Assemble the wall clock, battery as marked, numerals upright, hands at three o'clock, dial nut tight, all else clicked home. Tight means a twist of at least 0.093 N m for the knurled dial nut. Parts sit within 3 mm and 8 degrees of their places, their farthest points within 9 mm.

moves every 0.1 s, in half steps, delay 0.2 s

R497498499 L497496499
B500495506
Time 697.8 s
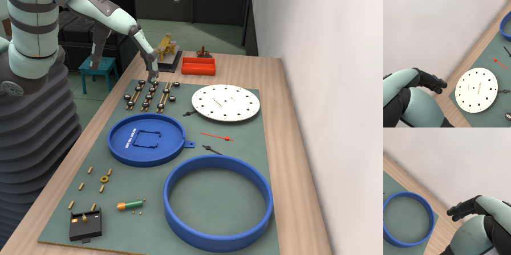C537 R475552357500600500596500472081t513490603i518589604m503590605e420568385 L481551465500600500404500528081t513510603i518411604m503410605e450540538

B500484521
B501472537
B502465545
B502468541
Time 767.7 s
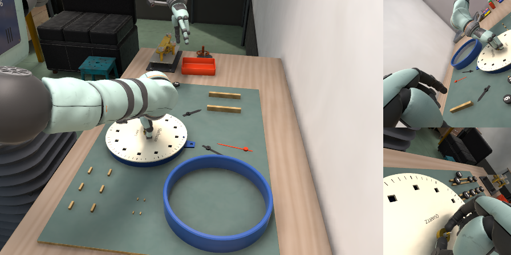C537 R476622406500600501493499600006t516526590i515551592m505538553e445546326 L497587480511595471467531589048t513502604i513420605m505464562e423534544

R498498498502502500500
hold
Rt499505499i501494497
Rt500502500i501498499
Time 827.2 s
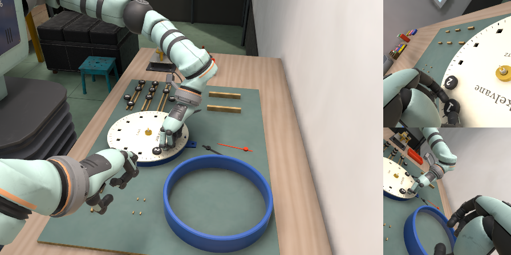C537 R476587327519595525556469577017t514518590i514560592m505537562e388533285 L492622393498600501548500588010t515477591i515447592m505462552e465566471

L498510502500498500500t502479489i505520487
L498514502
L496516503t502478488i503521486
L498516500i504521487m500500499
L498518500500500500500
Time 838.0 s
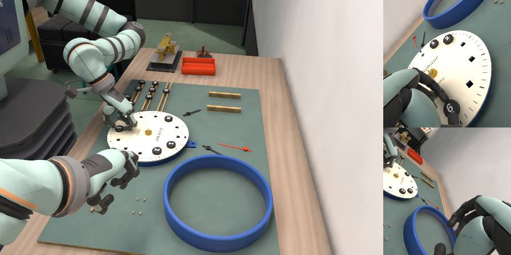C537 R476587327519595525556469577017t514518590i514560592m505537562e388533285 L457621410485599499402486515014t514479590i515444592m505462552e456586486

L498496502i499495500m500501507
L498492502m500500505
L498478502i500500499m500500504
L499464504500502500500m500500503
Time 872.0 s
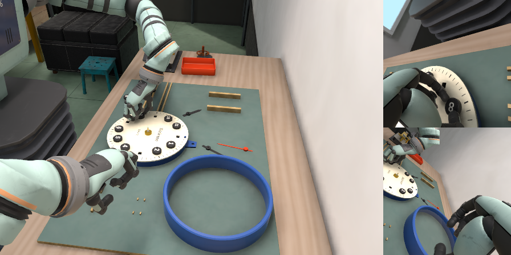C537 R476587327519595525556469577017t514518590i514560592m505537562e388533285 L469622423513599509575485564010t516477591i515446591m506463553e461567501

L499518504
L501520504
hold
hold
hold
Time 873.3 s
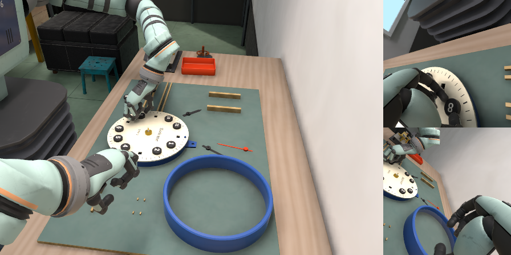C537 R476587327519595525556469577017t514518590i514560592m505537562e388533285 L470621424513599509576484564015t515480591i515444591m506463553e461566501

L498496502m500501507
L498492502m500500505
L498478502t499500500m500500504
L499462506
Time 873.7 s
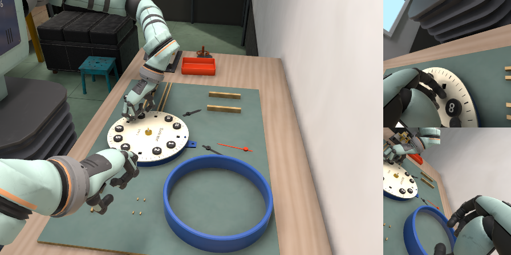C537 R476587327519595525556469577017t514518590i514560592m505537562e388533285 L470620424513599509576484564021t514484590i514437592m506464559e461566501

L499454524498494502500
L503456548497488505500
L507472580493480507500m500500501
L508490604491474509500
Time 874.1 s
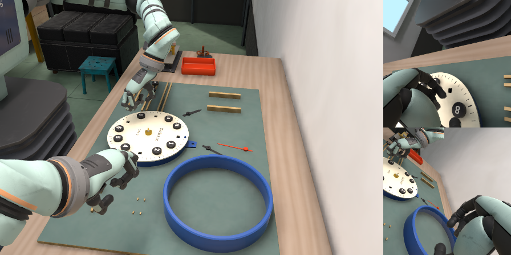C537 R476587327519595525556469577017t514518590i514560592m505537562e388533285 L470612429511599509573486567021t514484590i514437592m506464562e460560507

L507498614491474509500
L509500614491474509500
L509504610491474507500
L508510600491476507500
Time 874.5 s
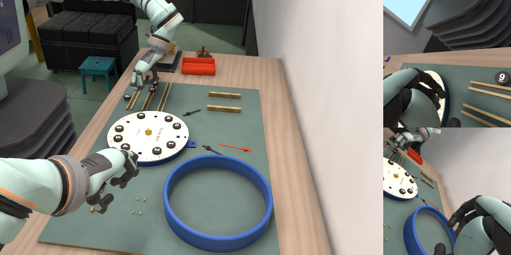C537 R476587327519595525556469577017t514518590i514560592m505537562e388533285 L472611452503600502558496581021t513484590i514437592m506464562e446557528

L506528570493482505500
L503546536496490503500
L500548514
L498538502
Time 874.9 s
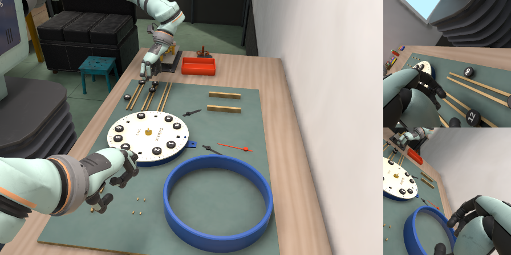C537 R476587327519595525556469577017t514518590i514560592m505537562e388533285 L473617468499600497547503588021t513484590i514437592m506464562e436557537

L498520500
hold
hold
hold
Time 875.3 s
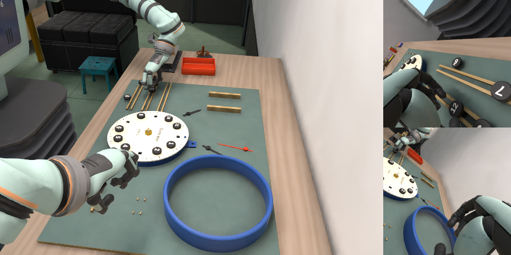C537 R476587327519595525556469577017t514518590i514560592m505537562e388533285 L473623468499600497547503588021t513484590i514437592m506464562e436561537

hold
hold
L498498498
hold
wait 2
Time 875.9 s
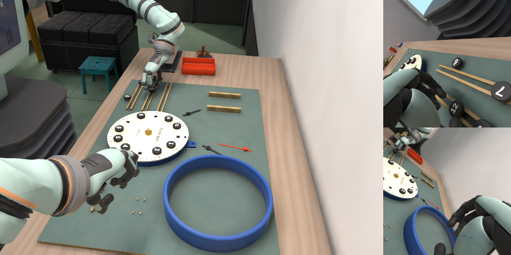C537 R476587327519595525556469577017t514518590i514560592m505537562e388533285 L473623468499600497547503588021t513484590i514437592m506464562e436561537

L498506498502500500500t501495500i501505500
L497514496
L497512496502498500500
L498508500i500505500
Lt500498500i500505500
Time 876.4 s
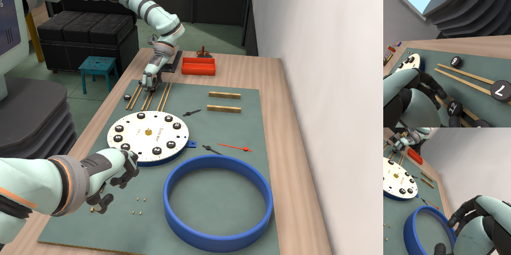C537 R476587327519595525556469577017t514518590i514560592m505537562e388533285 L473625468499600498547502589016t514481590i514441592m506464562e436562536

Li500505500
Lt500497500i501505500
Lt500500499i500502499
L498498500t500496498i501505497m500500498
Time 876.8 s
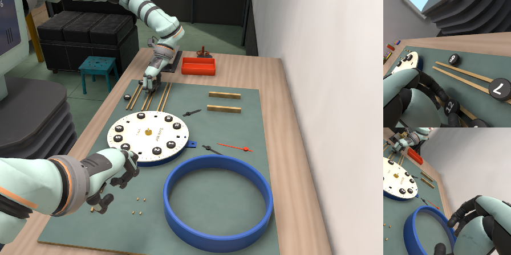C537 R476587327519595525556469577017t514518590i514560592m505537562e388533285 L473626468499600499546501589011t514479591i515446592m506464562e436562536

L498496500t501492497i502508496m500500497
L498478500t501491497i502508496
L498458500t501490496i502510496m500500497
L499444494500496500500t501490496m500500497
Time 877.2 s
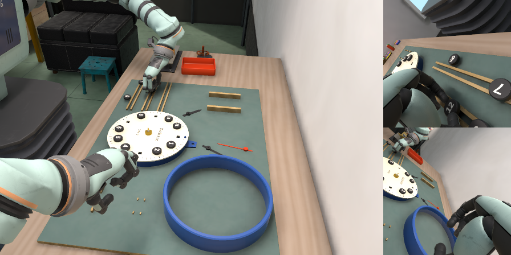C537 R476587327519595525556469577017t514518590i514560592m505537562e388533285 L473625468499600499546501589010t514478590i515447591m506464560e436561536

L504438481500488500500e508466499
L515454449498466500500i501511495m500500497
L528476422500444500500
L534492407500434500500
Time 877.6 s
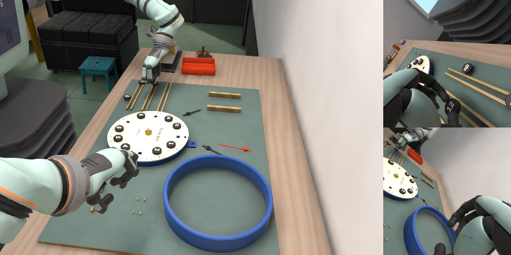C537 R476587327519595525556469577017t514518590i514560592m505537562e388532285 L474614464500600499539501592009t515477591i516447592m506464557e438555536

L535496398500430500500m500500498
L534498396498430498500
L532496397498430498500
L530496397498430498500m500499499
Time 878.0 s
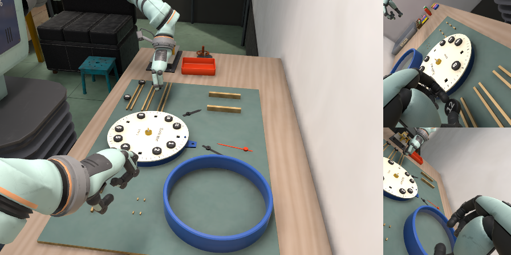C537 R476587327519595525556469577017t514518590i514560592m505537562e388533285 L482612444499600500490500599009t515477591i515447592m506464555e447557527

L532498397499430496500
L534498396499428496500
L535498398497428496500
L530508411497438496500
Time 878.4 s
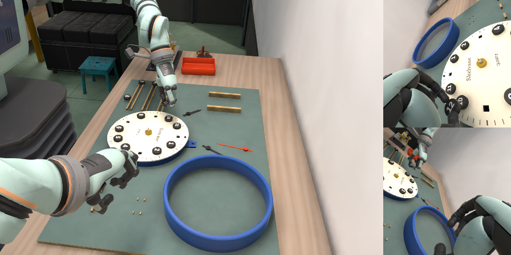C537 R476587327519595525556469577017t514518590i514560592m505537562e388533285 L489613421500600500441500581010t515477591i515447592m506463554e459562508

L523522432500452498500
L511530462500472498500
L502532488
L498520500500498498500
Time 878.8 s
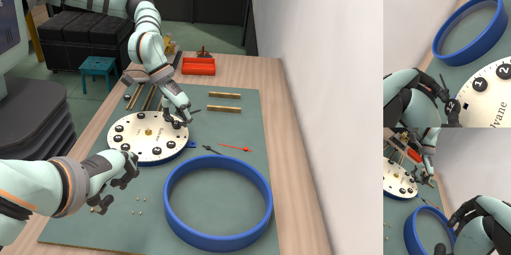C537 R476587327519595525556469577017t514518590i514560592m505537562e388533285 L496616403500600500414501550010t515477591i515447592m506463553e463568489

hold
hold
hold
L501500504500502502500
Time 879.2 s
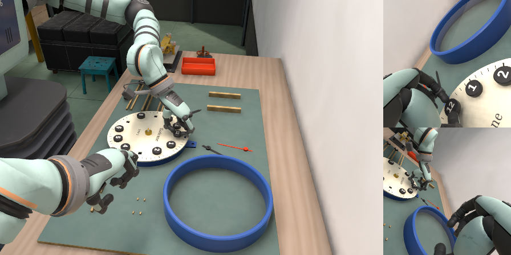C537 R476587327519595525556469577017t514518590i514560592m505537562e388533285 L496620403501600499412501548010t515477591i515447592m506463553e463570488

L501500508500504502500
L501498506500504502500
hold
L498500502
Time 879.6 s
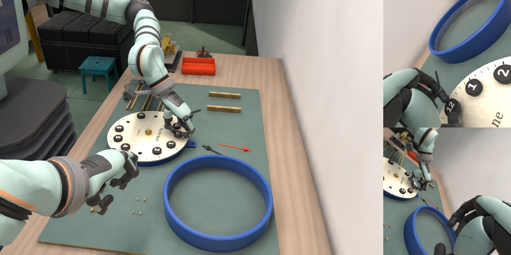C537 R476587327519595525556469577017t514518590i514560592m505537562e388533285 L496620403500600500413500550010t515477591i515447592m506463553e463570489

L498504502
L498506502
L498504502500502500500
hold
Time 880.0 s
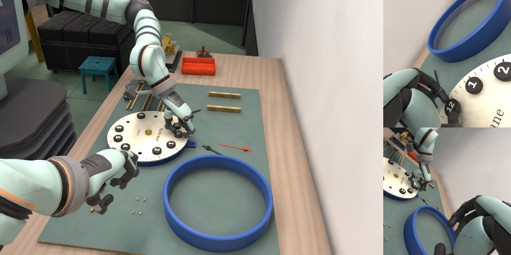C537 R476587327519595525556469577017t514518590i514560592m505537562e388533285 L496621403500600500414500550010t515477591i515447592m506463553e463570489

hold
L498502502t501488494i502513493
L498508502t502481490i504519488
L498512502500502500500t502479489i504521487
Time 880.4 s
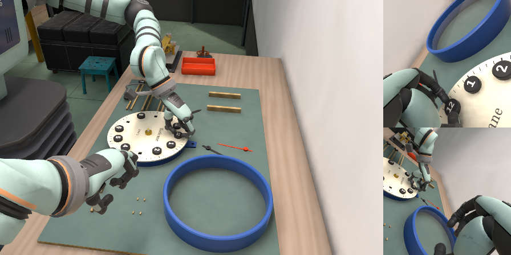C537 R476587327519595525556469577017t514518590i514560592m505537562e388533285 L496621403500600500414500551010t515477591i515447592m506463553e463570489

L498516502m500499499
L498518502t502479489
L498518502502500500500
L498520500
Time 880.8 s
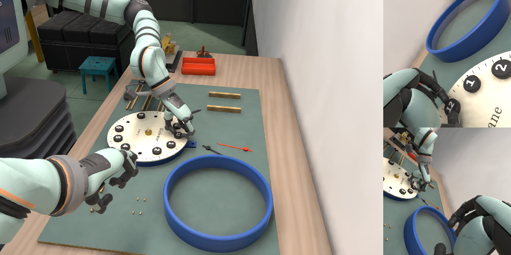C537 R476587327519595525556469577017t514518590i514560592m505537562e388533285 L496622404500600499414500552010t515477590i515446592m506462553e462571489

hold
hold
L498522500
hold
hold
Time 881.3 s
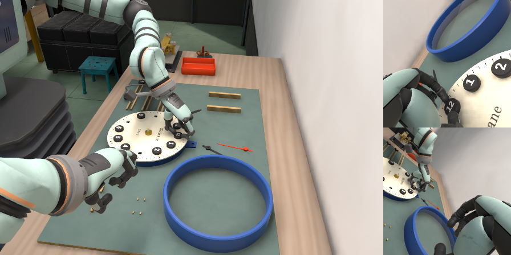C537 R476587327519595525556469577017t514518590i514560592m505537562e388533286 L496622404501600500414501552010t515477590i515446591m506462553e462571489

L498510500t501489496i502512495
L498500500t500500501i500501500
L498498500t500501500i500499500
Lt499502500i499498500
Lt499503500i499497500
L498496502t500503500i500497500
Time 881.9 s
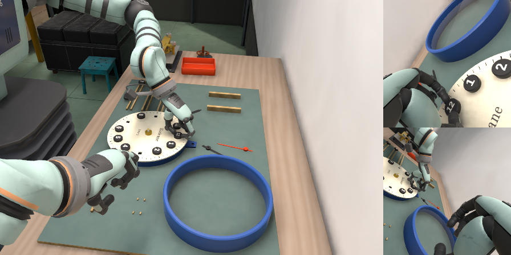C537 R476587327519595525556469577017t514518590i514560592m505537562e388533285 L497622403500600500415500552012t515478591i516446592m506462553e463571489

L498494502t499508501i499492500m500501504
Lt499505500m500502506
L498494502t499503500m500502506
L498492502i499498499m500500506
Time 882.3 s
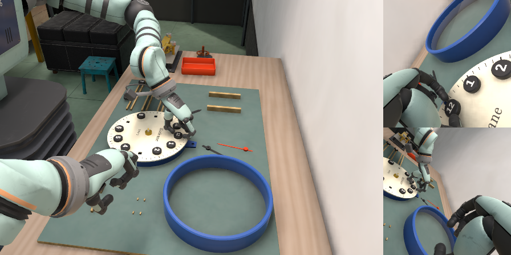C537 R476587327519595525556469577017t514518590i514560592m505537562e388533285 L496621403500600500415500552019t514483591i515440592m506462554e463570489

L498478502
L497462506i499500500
L491454521500504500500m500500502
L486454542500508500500
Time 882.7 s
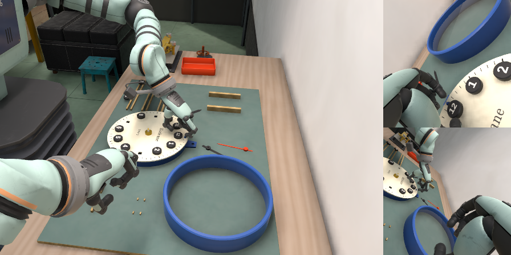C537 R476587327519595525556469577017t514518590i514560592m505537562e388532285 L496618404500600500414500552022t514485591i514437591m506463561e463568490

L479470571498512500500
L473490597498516500500
L468498607500518500500
L467498610500520500500
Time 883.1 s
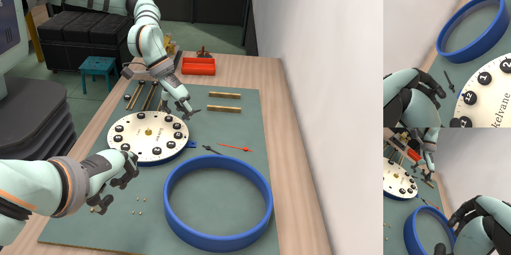C537 R476587327519595525556469577017t514518590i514560592m505537562e388533285 L493611415501600500418501558022t514485591i513437592m506463562e460564506

L468498607500520500500
L468500607500518500500
L469500609500518500500
L469500609500518500500
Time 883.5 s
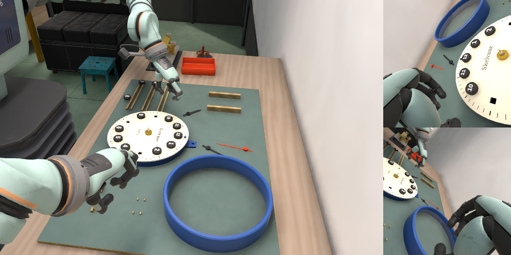C537 R476587327519595525556469577017t514518590i514560592m505537562e388533285 L486611438502600499428502569022t514485591i513437592m506463563e446557529

L469498609500520500500
L468500607500520502500
L470504603500518502500
L473512595500516500500
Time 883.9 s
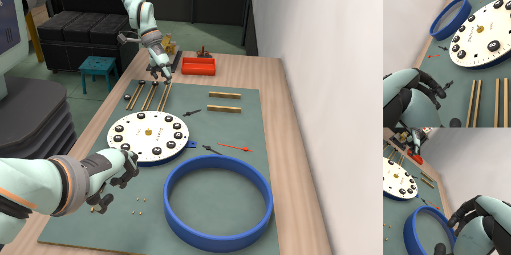C537 R476587327519595525556469577017t514518590i514560592m505537562e388533285 L480611462502600499439502579022t514485591i513437592m506463563e427544543

L483528565500510500500
L492544533500504500500
L496546513500502500500
L499536504
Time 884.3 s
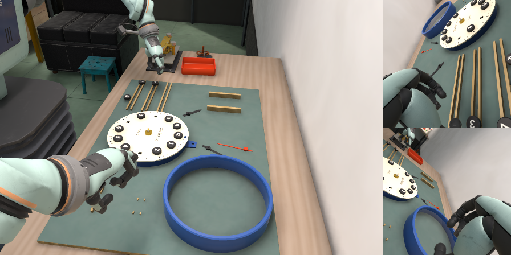C537 R476587327519595525556469577017t514518590i514560592m505537562e388533285 L475616479502600498446503584022t514485591i513437592m506463563e419539547

L498520502
hold
hold
hold
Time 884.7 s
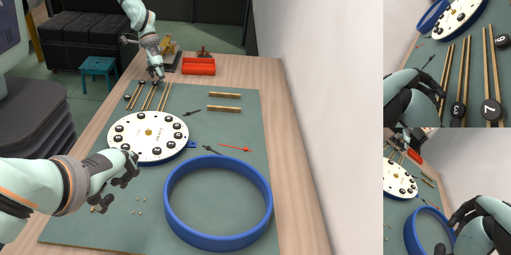C537 R476587327519595525556469577017t514518590i514560592m505537562e388533285 L475623480502600498447503585022t514485591i513437592m506463563e420542547

L498506498502498500500t500497500i500503500
L497514496502494502500t501494500i501505500
L497512496i501505500
L498506498i501505500
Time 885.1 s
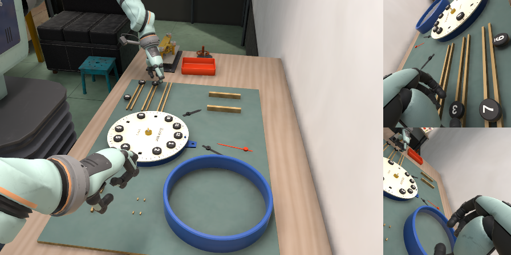C537 R476587327519595525556469577017t514518590i514560592m505537562e388533285 L475624480502600499446502584020t514484591i514438592m506463563e421543546

L498502500i500505500
Lt499504500i500505500
Li500505500
Lt499500499i500501499
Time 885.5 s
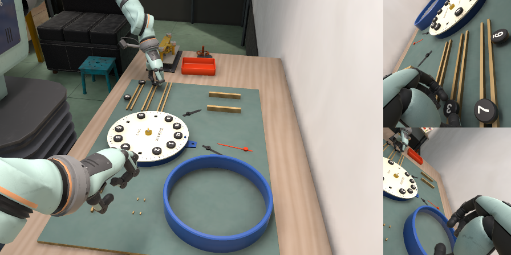C537 R476587327519595525556469577017t514518590i514560592m505537562e388533285 L475626479501600499445501583013t515479591i514444592m506463563e421544546

Lt500494498i501504498m500500498
L498494500t501489497i501507496m500500497
L498476500t501490497i502508496
L498454500t501491497i502510496m500500497
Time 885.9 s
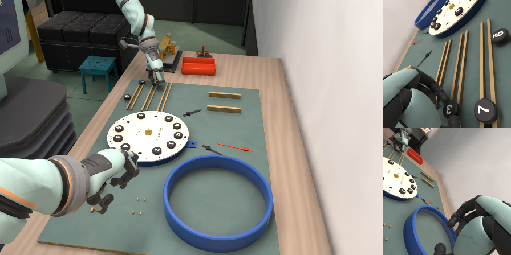C537 R476587327519595525556469577017t514518590i514560592m505537562e388533285 L475626479501600499445501583012t514479590i515447591m506463562e421544546

L498438498t501490497m500500497
L499430490500504500500
L496444458500522500500m500500497
L497462422500540500500e552520481
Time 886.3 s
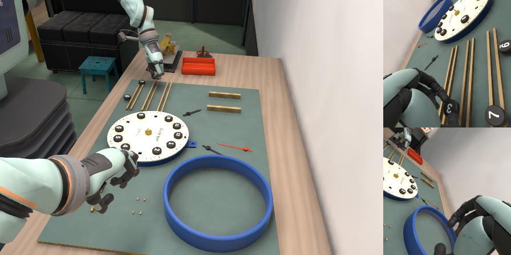C537 R476587327519595525556469577017t514518590i514560592m505537562e388533285 L475616479501600499445501583010t514478591i515447592m506463558e418537547

L498480397500550500500
L498492385500556500500t501490495m500500498
L496496383498558500500
L494496384498558500500
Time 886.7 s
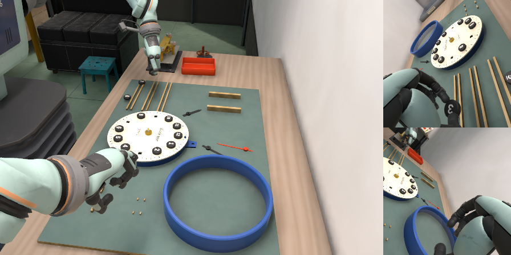C537 R476587327519595525556469577017t514518590i514560592m505537562e388533285 L475609461501600500473501596010t514478592i515447592m506463556e433545540

L494498384500558500500m500499498
L496498385500556500500
L496496385498556500500
L496496383498558498500
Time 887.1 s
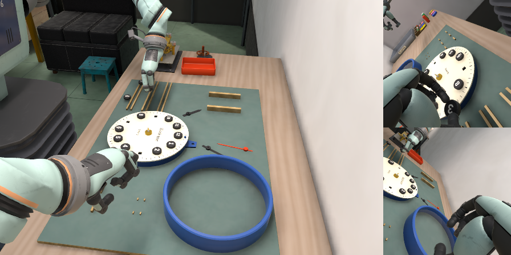C537 R476587327519595525556469577017t514518590i514560592m505537562e388533285 L474609435500600499518501598010t514478592i515447592m506463553e453556520

L494498384498558498500
L494498386500556500500
L494496386500556500500
L495500390498554498500
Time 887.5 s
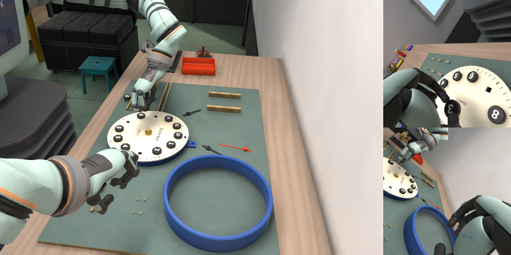C537 R476587327519595525556469577017t514518590i514560592m505537562e388533285 L474609409499600499559501581010t514478591i515447592m506462553e465561490

L495520418498540498500
L497540448500526498500
L499544478500512498500e485518448
L499538496e491516479
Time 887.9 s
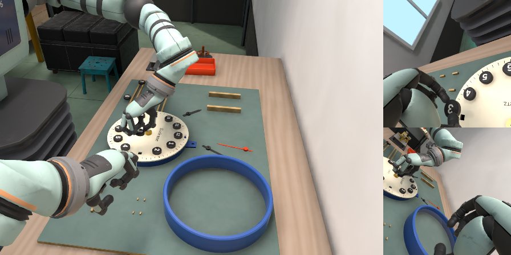C537 R476587327519595525556469577017t514518590i514560592m505537562e388533285 L473613387498600499584502555010t514478591i515447592m506462553e465564462

L499522504
hold
hold
hold
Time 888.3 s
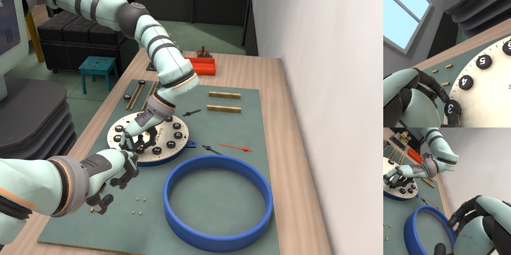C537 R476587327519595525556469577017t514518590i514560592m505537562e388533285 L473620386498600500585502552010t514478591i515447592m506462553e464566460

hold
hold
hold
L499496504
hold
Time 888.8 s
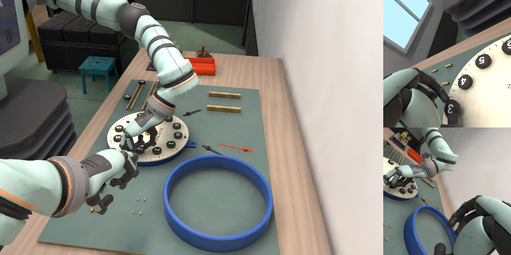C537 R476587327519595525556469577017t514518590i514560592m505537562e388533285 L473620386499600499585501552010t514478591i515447592m506462553e464566461

hold
hold
L494498501506494485500
L492500499513486474500
L494498501509490481500
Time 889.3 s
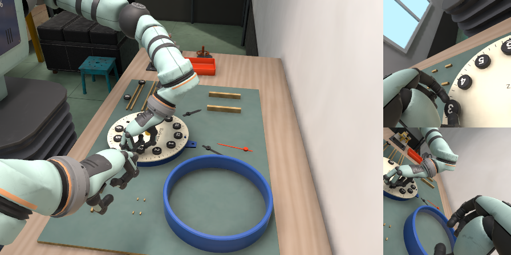C537 R476587327519595525556469577017t514518590i514560592m505537562e388533285 L473620386500600500585500553010t514478591i515447592m506462553e464565461

hold
hold
hold
L498502502
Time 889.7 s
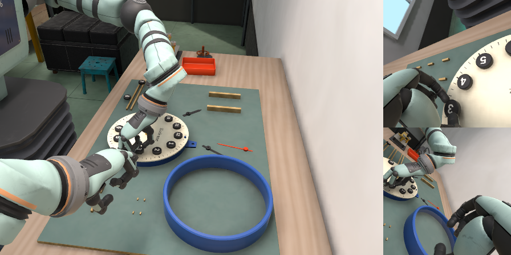C537 R476587327519595525556469577017t514518590i514560592m505537562e388533285 L473620386512599506581487557010t514478591i515447592m506462553e465563462

L498504502
L498504502500504500500
L496504503500506500500
L498502502500504500500
